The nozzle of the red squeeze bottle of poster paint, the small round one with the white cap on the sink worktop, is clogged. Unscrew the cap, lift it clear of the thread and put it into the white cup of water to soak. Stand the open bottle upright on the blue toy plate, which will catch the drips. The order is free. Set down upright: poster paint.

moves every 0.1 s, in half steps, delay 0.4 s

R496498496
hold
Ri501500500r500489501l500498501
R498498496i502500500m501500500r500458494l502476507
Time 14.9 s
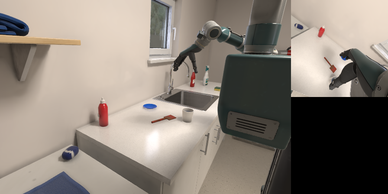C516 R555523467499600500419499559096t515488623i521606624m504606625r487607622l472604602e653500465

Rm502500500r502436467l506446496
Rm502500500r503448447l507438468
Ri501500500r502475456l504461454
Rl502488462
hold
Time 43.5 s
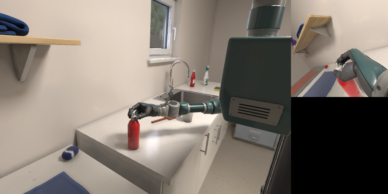C516 R488573423440523424421472554015t519528624i524557625m506559624r490543555l478542551e617569457

Rt500499500i500501500m499500500
Rt500499500m499501500
Rt500499500i500502500m500501500
Rt499499500i500502500m500502500
Rt499496500i500506500m500505500r500499501l500500501
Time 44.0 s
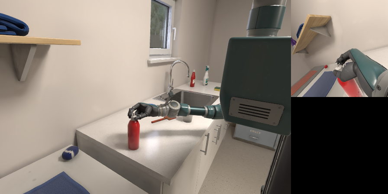C516 R488573423440523424421472554017t520527624i524558626m506560625r490543555l478542551e618575449

Rt496490500i500513500m500511500r500498504l500498504
Rt495487499i499515500m501513500l500499503
Rt494489499r500498506l500499504
Rt497498500r500500504
Rt500504500r500500503l501498504
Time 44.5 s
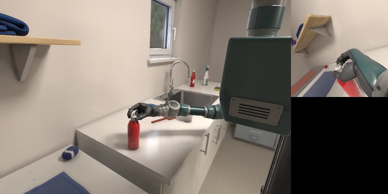C516 R488573423440523424421472554026t520523624i524563626m505565625r490543556l478542551e618575449

Rr500500502
Rr500500502l501499503
Rr500500502
R500496496r500500502
R500494496
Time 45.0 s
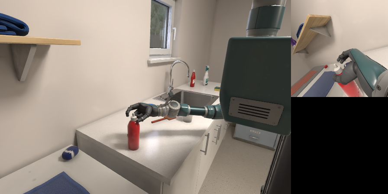C516 R488573423440523424421472554046t515515624i523576626m506576625r490541563l478539557e618575449

R500488496
R500482496
R498470496502502498500
R499460494
R501454488505504492500
R501462488507510485500
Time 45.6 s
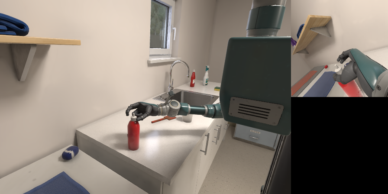C516 R488571423440523423421472554044t515517624i523576626m506576625r490541566l479539559e618574450

R502474496512520473500
R502484500517530459500
R500490500520540448500
R498492500523544444500
R498492498525544442500
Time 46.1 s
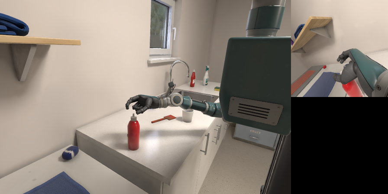C516 R488563422438531428421476557044t515517624i523576626m506576625r490541566l479539559e617575449

R498494496525542438500
R499494494523536446500e364468523
R499496494515522463500e407464532
R500498496510512477500e447470530
R500498496507508483500e460476521
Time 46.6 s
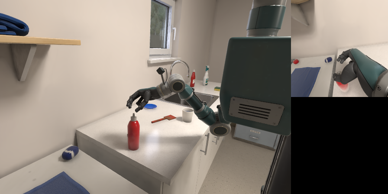C516 R489562423442570459440497580044t515517624i523576626m506576625r490541566l479539559e596586434

R499498494507506485500e464472525
R495498490505506486500e463454553
R495496492505506486500e465426585
R493494487507504487500e458382615
R499498494505506484500e459340627
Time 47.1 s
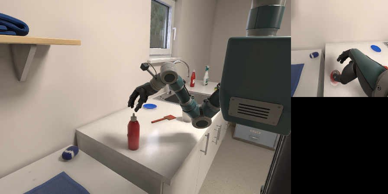C516 R489561423458588476455502589044t515517624i523576626m506576625r490541566l479539559e573579439

R504504502506516476500e451324602
R504502504509522469500e435322559
R498498498511524465500e424330520
R494496496511528463500e425346490
R494496496511540461500e423354463
